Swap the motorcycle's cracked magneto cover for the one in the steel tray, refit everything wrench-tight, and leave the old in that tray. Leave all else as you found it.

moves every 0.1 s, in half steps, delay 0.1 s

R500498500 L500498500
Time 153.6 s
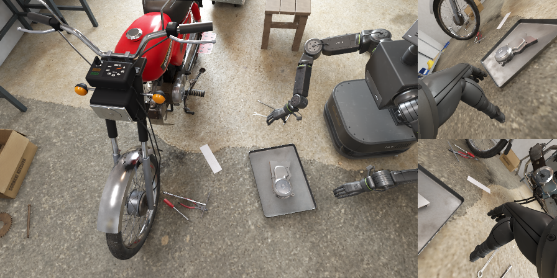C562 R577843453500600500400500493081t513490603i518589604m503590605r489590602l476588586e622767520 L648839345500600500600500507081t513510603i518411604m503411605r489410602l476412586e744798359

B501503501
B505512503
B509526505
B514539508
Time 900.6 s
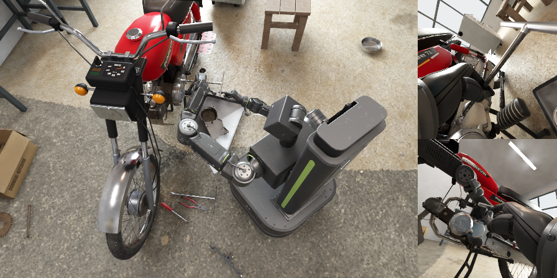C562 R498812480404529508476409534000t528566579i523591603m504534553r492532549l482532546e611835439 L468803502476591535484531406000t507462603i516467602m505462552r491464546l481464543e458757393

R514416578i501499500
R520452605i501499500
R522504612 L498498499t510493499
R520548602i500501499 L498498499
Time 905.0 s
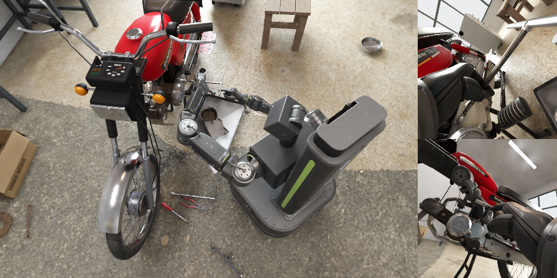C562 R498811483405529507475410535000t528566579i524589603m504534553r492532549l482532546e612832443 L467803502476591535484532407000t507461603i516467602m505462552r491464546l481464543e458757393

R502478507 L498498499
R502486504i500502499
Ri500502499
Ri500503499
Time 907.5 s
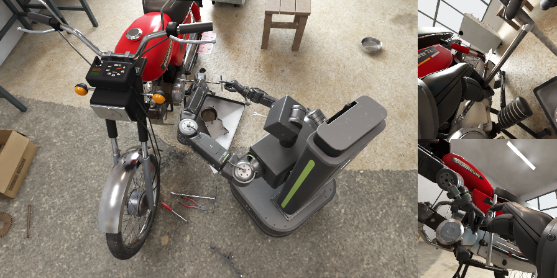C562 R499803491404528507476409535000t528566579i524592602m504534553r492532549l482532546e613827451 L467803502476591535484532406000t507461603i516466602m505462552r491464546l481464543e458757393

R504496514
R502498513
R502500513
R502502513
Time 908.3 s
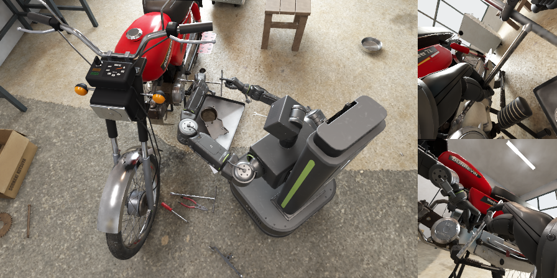C562 R500803495404528507476409535000t528566579i524593602m504534553r492532549l482532546e613825453 L467803502476591535484532406000t507461603i516466602m505462552r491464546l481464543e458757393

R502504513
R502508510i499500500
R502510510
R502508510
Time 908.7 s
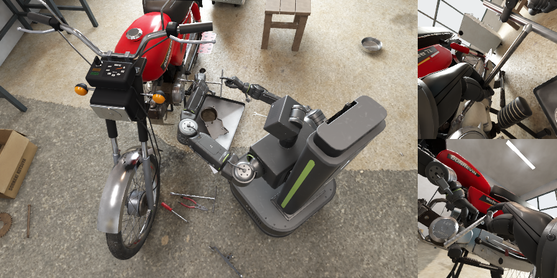C562 R500804498404528507476409535000t528566579i525594601m504534553r492532549l482532546e612825454 L467803502476591535484532406000t507461603i516466602m505462552r491464546l481464543e458757393

R502508510
R502508510
R502510510
R502512507i498499501
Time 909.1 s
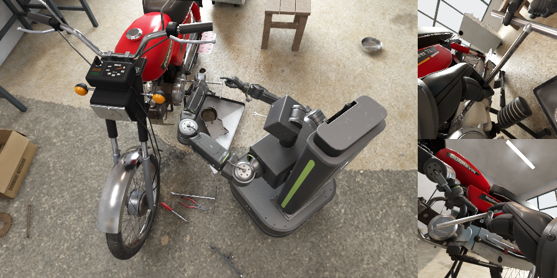C562 R501806499404528507476409535000t528566579i525594601m504534553r492532549l482532546e612825454 L467803502476591535484532406000t507461603i516466602m505462552r491464546l481464543e458757393

R502512507
R502512504
R502512507i497495502
R500514506
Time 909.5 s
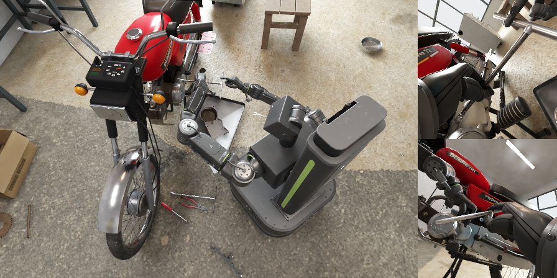C562 R501808500404528507476409534000t528566579i526596600m504534553r492532549l482532546e611825454 L467804502476591535484531406000t507460603i515465603m505462552r491464546l481464543e458758393

R502516504i496494503 Lt509495499i501505498
R502516501i495494503
R500516500i494493503
R500516500i494491503 Lt506496499i499509496
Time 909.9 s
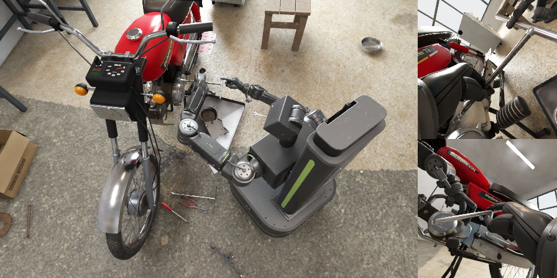C562 R501810501404528507476409534000t528566579i527597600m504534553r492532549l482532546e611826453 L466804503476591534484531406000t509460603i517462604m505462552r491464546l481464543e458758394

R500496500500500500500i493490504 L501496498500500500500
Lt503494498i498506497
Ri493490504
Ri495493502
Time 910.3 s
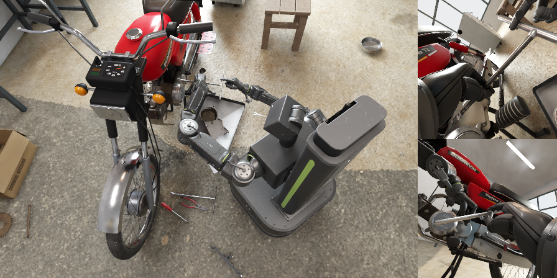C562 R501810501404527507476409533000t528566579i524592602m504534553r492532549l482532546e611826453 L466805503476591534484531406000t509461603i516463604m505462552r491464546l481464543e458758394

Lt507493498
Ri497494501
Ri498496501
R513494498498500499500i499497501
R525486495500500497500i499498500
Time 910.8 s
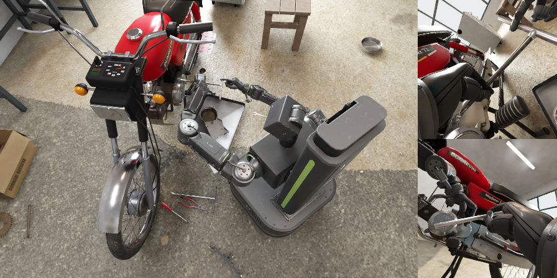C562 R501810501404528507476409534000t528566579i522589603m504534553r492532549l482532546e611826453 L466805503476591534484531406000t507462603i515463603m505462552r491464546l481464543e458758394

R528474492509498492500i499499500
R521462492520494486500i499499500
R507456492530492481500
R498454493534492479500i502502500
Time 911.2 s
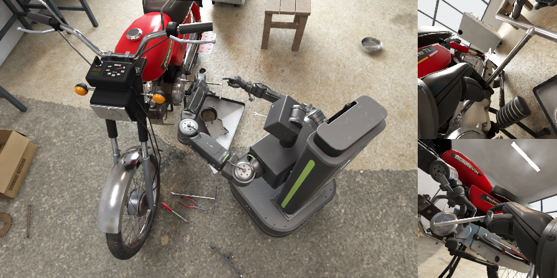C562 R505806500406532507471408527000t528566579i522588603m504534553r492532549l482532546e616823455 L466804502476591534484531406000t507462603i515463603m505462552r491464546l481464543e458758394

R494456495535492478500i502504499
R492456493535490478500i502503499
R493456496535490478500
R493456496535490478500
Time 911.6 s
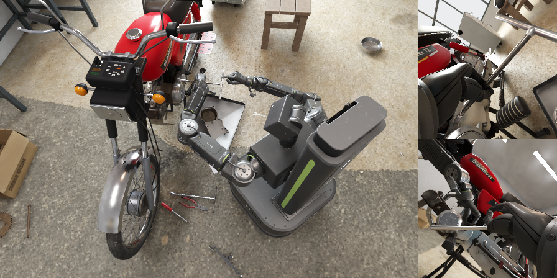C562 R504799499410542511458409506000t528566579i524592602m504534553r492532549l482532546e620811465 L466804503476591534484531406000t507462603i515463603m505462552r491464546l481464543e458758394

R493456496535492478500
R494458495535492478500
R494458495535492478500
R493458496535492478500
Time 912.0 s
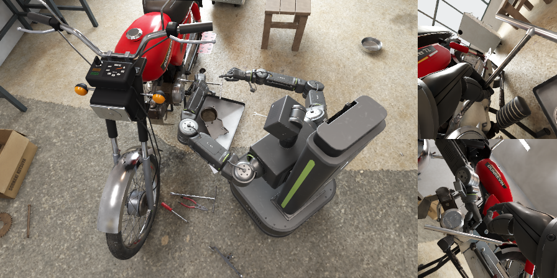C562 R503793499415550516447416486000t528566579i524592602m504534553r492532549l482532546e622797473 L466804503476591534484531406000t507462603i515463603m505462552r491464546l481464543e458758394

R493462496531492480500
R495470496524494484500
R497482497515496489500
hold
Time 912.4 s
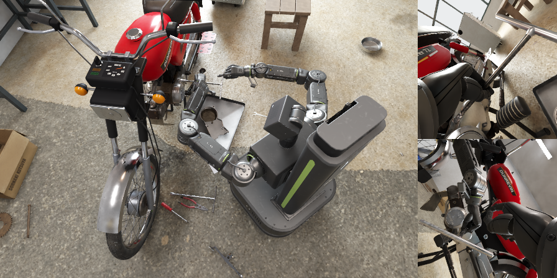C562 R502788499420556521440425471000t528566579i524592602m504534553r492532549l482532546e622783478 L466804503476591534484531406000t507462603i515463603m505462552r491464546l481464543e458758394

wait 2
R501498498
hold
Rt501500500i500502499m500500501
Rt508504500i500508496m500496510r500500503l500500501 Lt508492498i501504499
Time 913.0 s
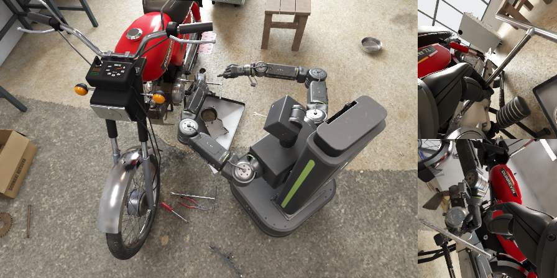C562 R502787499421557522439428468000t528566579i524592602m504534553r492532549l482532546e622780478 L466804503476591534484531406000t507462603i515463603m505462552r491464546l481464543e458758394

Rt515510495i499517491m500513541r500501526l500498512
Rt517515489i498520487m499558551r497532550l495512535
Rt513517484i499519485m499596521r494580537l486547538
Rt505514484i499512489m499583493r494588507l483571514
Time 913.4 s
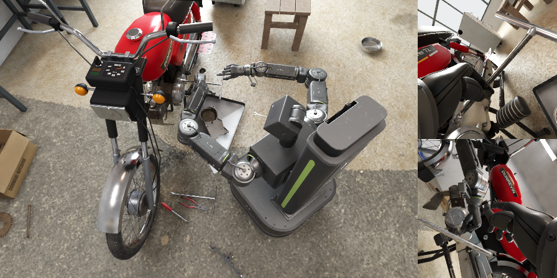C562 R502787499421557522439428468000t542574577i523608594m504544594r491532576l482530560e622780478 L466804503476591534484531406000t508462603i516463604m505462552r491464546l481464543e458758394

Rt500508491i500507493l486558494
Rt500502497i499500500m500507494r500517489l496526488
Rt502500500i499486509m500491506r500499500l500508493 Lt506492497i501504498
Rt504497501i498466512m501473512r501483509l502497502 Lt505493497i502503499
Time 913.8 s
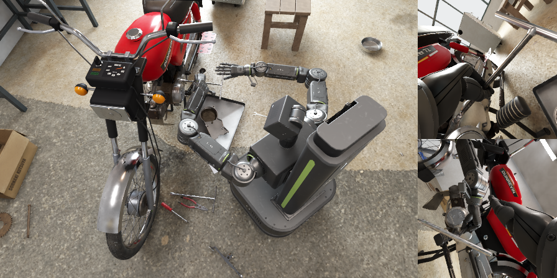C562 R502787499421557522439428468023t548587562i522618584m503625590r486617586l465598576e622780478 L466804503476591534484531406000t508462603i516463604m505462552r491464546l481464543e458758394

Rt501497503i498458506m501457507r502466509l504481508 Lt506493497i501504498
Rt506494504i498466497m501459499r503457501l507466505
Rt503496503i499480493m500472492r502466495l506467499 Lt504494498
Rt503498500m500488494r501484494l504479495
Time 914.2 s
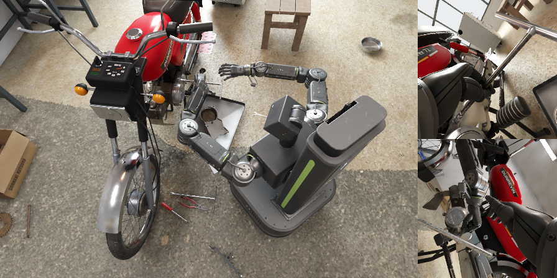C562 R502787499421557522439428468000t551583565i520576593m504583599r488584596l470580583e622780478 L466804503476591534484531406000t510460602i518464603m505462552r491464546l481464543e458758394

Rt501499501r500494496
Rl501496497
R496502499t500499501 L500496497t505485493i501512493m500500502r500500502l501501501
R487508502502500501500 L498492496t507470480i504526480
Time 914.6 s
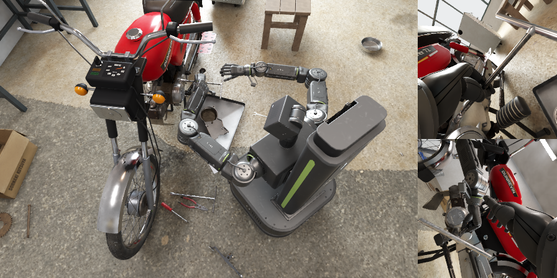C562 R502787499421557522439428468000t554581567i519568588m504571594r489566589l474559577e622780478 L466804503476591534484531406000t510460602i518464603m505462553r491464546l481464543e458758394

R475518507503500500500 L497490495t512461466i509535464
R464528511504500501500 Lt514462466i510533466m500500501
R460530513 Lt512464468i508528472m500500501r500500499l500500499
R464528511504500501500 Lt512465469i507526475
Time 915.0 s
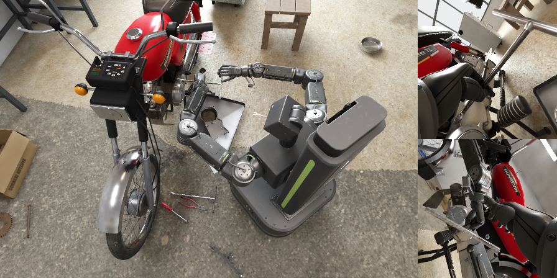C562 R497790500421556523439428467000t554580567i519568588m504571594r489566588l474558576e618782479 L466803502476591534484531406000t509455599i517471598m505461551r491464548l482465544e458758393

R475518507 Lt513464469
R487510502 Li507527474
R494502500
hold
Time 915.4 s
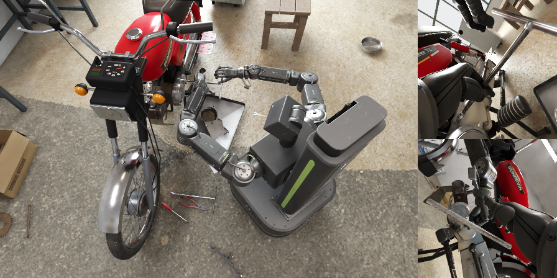C562 R493793501421556524439428466000t554580567i519568588m504571594r489566588l474558576e612786479 L466803502476591534485531406000t509455599i517471599m505461551r491464547l481465543e458758393

hold
hold
R492512503499500502500
R484526510497500503500
R481538513
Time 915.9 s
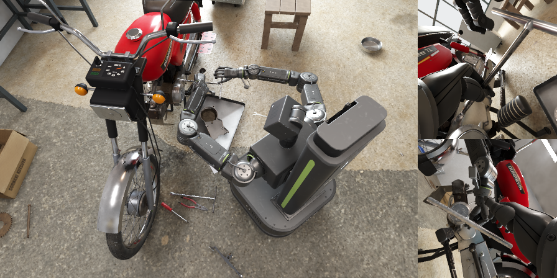C562 R492794502420556524440428466000t554580567i519568588m504571594r489566588l474558576e612787479 L466803502476591534485531406000t509455599i517471599m505461551r491464547l481465543e458758393

R484538515499500502500
R489532512
R494524510
R496512507
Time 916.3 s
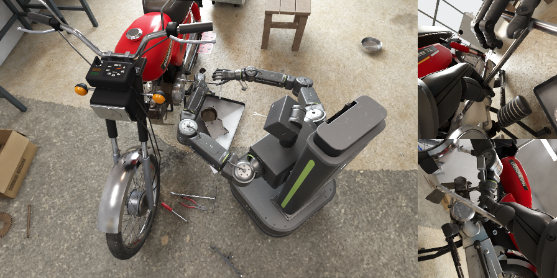C562 R490801504420555523440427467000t554580567i519568588m504571594r489566588l474558576e607793477 L466803502476591534485531406000t509455599i517471599m505461551r491464547l481465543e458758393

Li507526475
hold
hold
Ri500489494m500488493r501488494l501491495
hold
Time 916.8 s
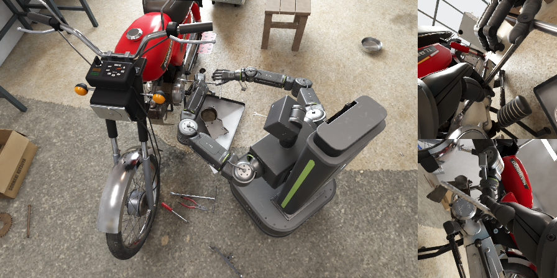C562 R489802505420555523440427467000t554580567i519568588m504571594r489566588l474558576e606794477 L466804502475591534485531406000t509455599i517471599m505461551r491464547l481465543e458758393

Ri500490494m500488493r501489493l501491494
Ri499491493m500490492r500491492l501493493
Ri499492492m500491491r500492491l501494493
Ri500493492m500492491r500493491l500495493
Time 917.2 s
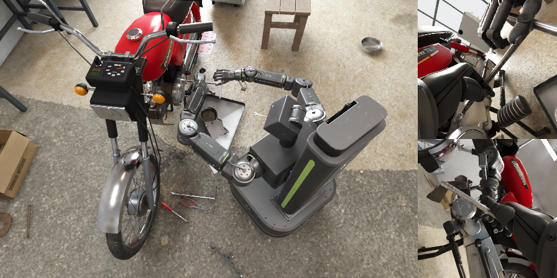C562 R489802505420555523440427467000t554580567i519555580m504556585r490552580l475547569e606794477 L466804502475591534485531406000t509455599i517471599m505461551r491464547l481465543e458758393

Ri500495491m500494491r500495491l500496492
Ri500495491m500494490r500495491l500497492
Ri500495491m500495490r500495490l500497492
Ri500495491m500495490r500495490l500497492
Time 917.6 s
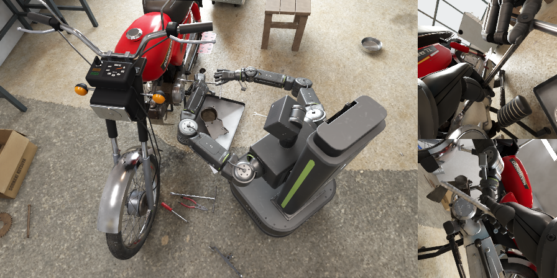C562 R489802505420555523440427467000t554580567i519547570m504548574r490545569l476542560e606794477 L466804502475591534485531406000t509455600i517471599m505461551r491464547l481465543e458758393

Ri500496491m500495490r500496490l500497492
Ri500501500m500500501r500500501l500500501 Lt513464468i507526476
Ri500500499m500500499r501500500l500500501
Ri500500499m500500499r500500499l500501500
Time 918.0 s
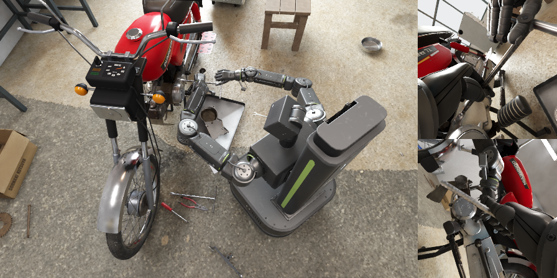C562 R489802505420555523440427467000t554580567i519542560m504541562r490539558l475538551e606794477 L466804502475591534485531406000t509455599i517471599m505461551r491464547l481465543e458758393

Ri500500498m500500498r500500498l500500499 Li507528473
Ri500500497m500500497r500500498l500500499
Ri500500497m500500496r500500497l500500499
Ri500500497
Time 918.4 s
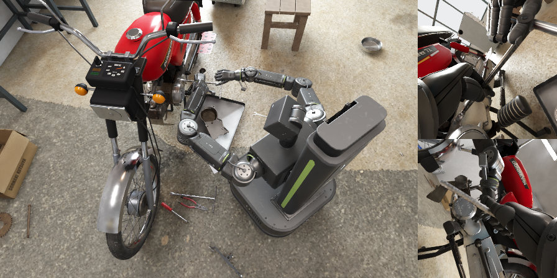C562 R489802505420555523440427467000t554580567i519542560m504542561r490539557l475539551e606794477 L466804502475591534485531406000t509456600i516470600m505461551r491464547l481465543e458758393

Ri500500496m500500496r500500496l500500498
Rm500500496r500500497 Lt513463467i507526475
Ri501500496m500500496r500500497l500500498
Rm500501496r500501497
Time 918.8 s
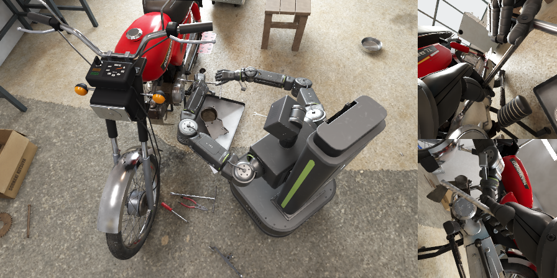C562 R489802505420555523440427467000t554581567i519542558m504542557r490539554l475539550e606794477 L466803502475591534485531406000t509456600i517471599m505461551r491464547l481465543e458758393

Ri500500496m500501496r500501497l500500498
Ri500500496m500501496r500501497
Ri500500496m500501496
Ri500500496m500501496r499501497l500500499
R501498498496500502500m500501496l500500499
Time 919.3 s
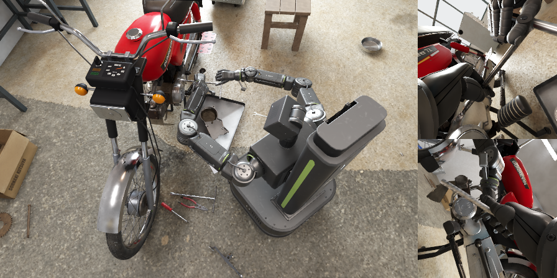C562 R489802505420555523440427467000t554581566i519541556m504541554r490539550l475539547e606794477 L466803502475591534485531406000t509456600i517471599m505461551r491464547l481465543e458758393

R500502497483500504500i500500496r500501497 L498496499i507525477
R498506496471500506500m500501496r500501497l500500499
R497508495458498508500r500501497l500500499 L496496499
R495508493452498509500i500500496m500501496r500501497 Li507526475
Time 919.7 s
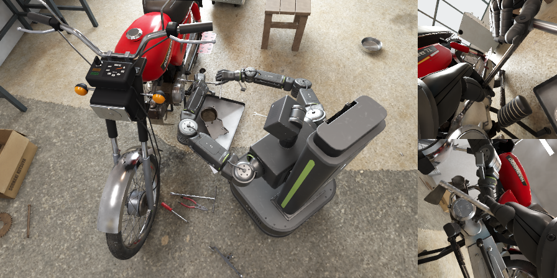C562 R489803505419556518441423474000t554581566i519540556m504541553r490539548l475539546e606795476 L466803502475591534484531406000t509456600i516470599m505461551r491464547l481465543e458758393

R497508492450498509500r500501497l500500499
R496508489447498509500i501501495m500502495r500501497
R498508487444496509500i501502494l500500499
R498510487443496511500t497502500r500502497
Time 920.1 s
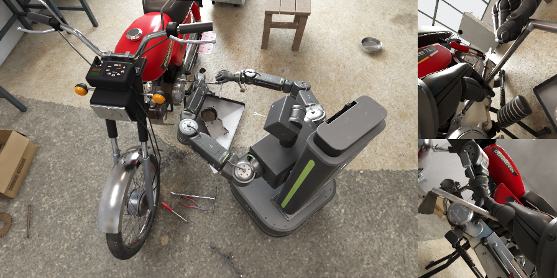C562 R488804504417555507445417493000t554580567i518537558m504539554r490537547l475538545e605798475 L466804502475591534484531406000t509456600i517471599m505461551r491464547l481465543e458758393

R498508487440494511500t495502499l500500499 Lt513463466i507525477
R496508486437494511500r500503496
R498508485436492513500 L497488497t511465470i508529469
R498508485436490513500t496501499l500501499
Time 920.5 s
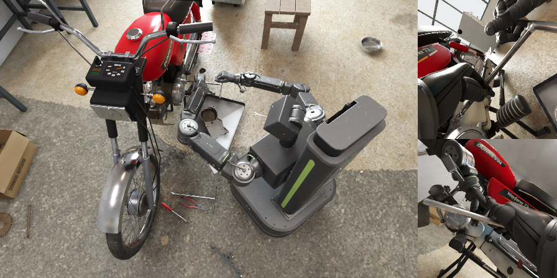C562 R488804502414551495449415514000t549582566i518535561m503537556r489535547l475538545e605801473 L466805502475591534484531406000t509456600i516470599m505461551r491464547l481465543e458758394

R498508487447490509500
Rt497501500r501504496
hold
R498506490471490506500r500505497 Li508527471
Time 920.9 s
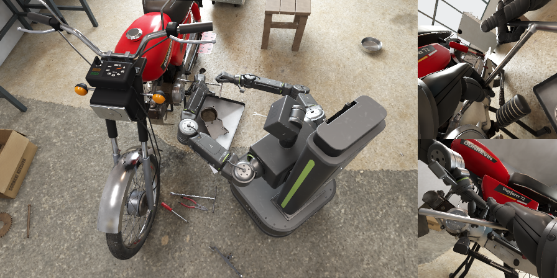C562 R488804502413548489451417526000t546583565i517534563m502536557r489533543l475538544e605803473 L466805502475591534484531406000t509456600i517472598m505461551r491464547l481465543e458758394

Rr500504497
Rr500504497
hold
hold
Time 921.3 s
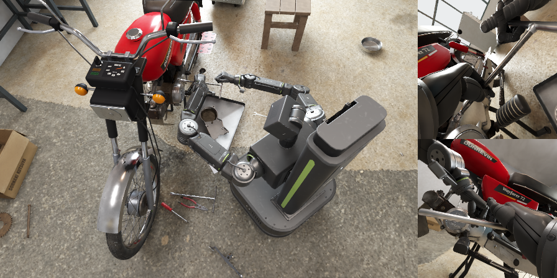C562 R488804502413547489451416526000t546584566i517534563m502536557r489534539l475538544e605803472 L466805502475591534484531406000t509455599i517472598m505461551r491464547l481465543e458758394

R501494487458488508500 L497480497
R500486484445488511500 L495476496t511466473i507527472
R502482486437490514500
R502486486434490514500
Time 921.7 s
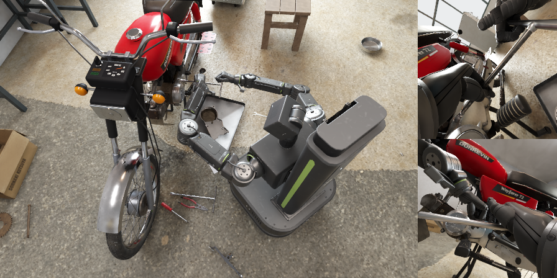C562 R488803501412546486452418530000t546584566i517533563m502535558r489535539l475538544e605803473 L466805502475591534484531406000t509454599i517473598m505461551r491464547l481465543e458758393

R502494489434490514500
R501500490437490514500i500501497r501504499l500501498
R499504492447492512500i500501497 L497480497
R499506492457492510500i500501497
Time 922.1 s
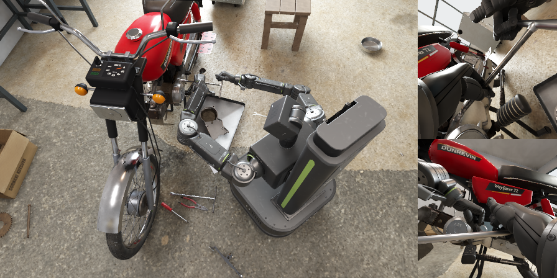C562 R488800500411539477455424546000t546584566i519540551m499531563r487533541l475538545e606803472 L466805502475591534484531406000t509455599i517472598m505461551r491464547l481465543e458758393

R499504492i500501497 Lt511465470i507527471
Ri501501497
hold
hold
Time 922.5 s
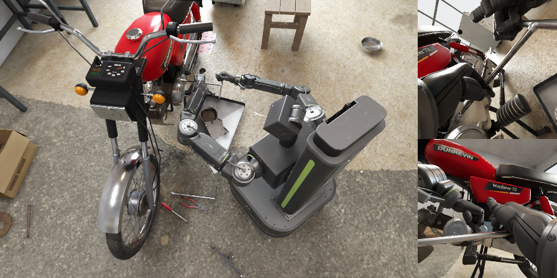C562 R488800500410537476456425549000t546584566i519539548m499530563r487532541l475537544e606803472 L466805502475591534484531406000t509455600i517472598m505461551r491464547l481465543e458758393

R501506490450490512500 L497474497
R501506490436490513500i500502499 L497472495
R501508490425492516500 L497470495
R501508490422492517500
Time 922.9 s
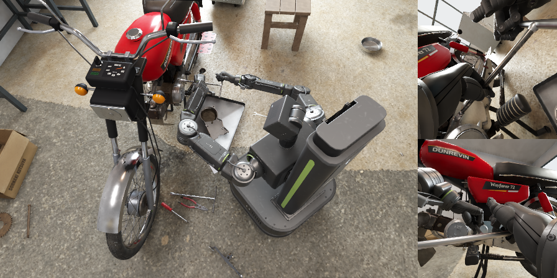C562 R488800500410533473457429556000t546584566i520539547m499530565r486532541l475537544e606804472 L465805502475591534484531406000t509456600i517472598m505461551r491464547l481465543e458758393

R501510490433490516500
hold
R501508490455490511500
Rm501501496
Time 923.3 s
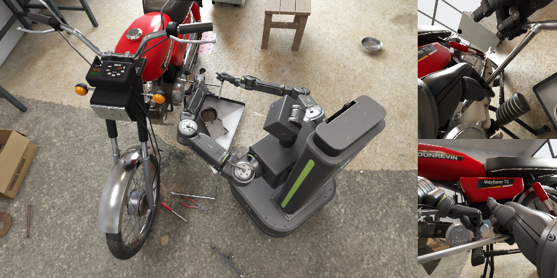C562 R488800499409527468458436565000t546584566i520539547m504540550r485529544l475536544e606805471 L465805502475591534484531406000t509456600i517472598m505461552r491464547l481465543e458758393

hold
Rm500501496 Li507527472
Rm500502496
Rm500502496
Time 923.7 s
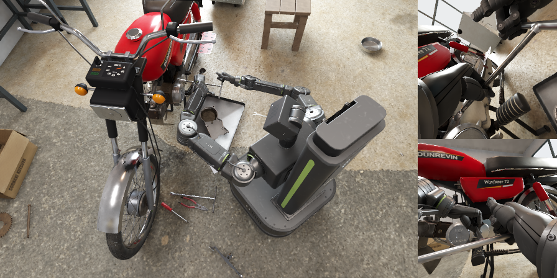C562 R488800499409527468458436565000t546584566i520539547m504539547r485529544l475536544e606805471 L465805502475591534484531406000t509456600i517472598m505461552r491464547l481465543e458758393

Li508528470
hold
R499510492451492513500
R499512492437492517500
R499512492432492517500 L498464499
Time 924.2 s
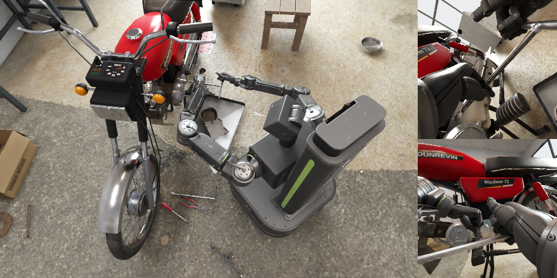C562 R488800499409527468458437565000t546584566i520539547m505538546r485529544l475536544e606805471 L465805502475591534484531406000t509456601i517472598m505461552r491464547l481465543e458758393

hold
hold
R499510489451492513500 Lt511463468i507527471
hold
